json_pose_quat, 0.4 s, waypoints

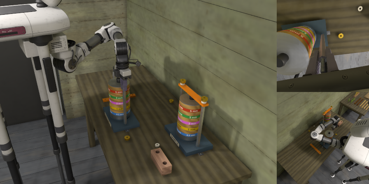R 471 -237 1027, 2 -1 -100, -8 -100 1, 17. Base. Camera -88 -1309 1673, 45 75 -49, 85 -52 0
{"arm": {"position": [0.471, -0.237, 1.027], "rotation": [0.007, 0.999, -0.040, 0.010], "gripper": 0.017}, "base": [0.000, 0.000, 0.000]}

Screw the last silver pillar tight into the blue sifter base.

{"arm": {"position": [0.471, -0.238, 1.028], "rotation": [0.003, 0.998, -0.058, -0.002], "gripper": 0.000}}
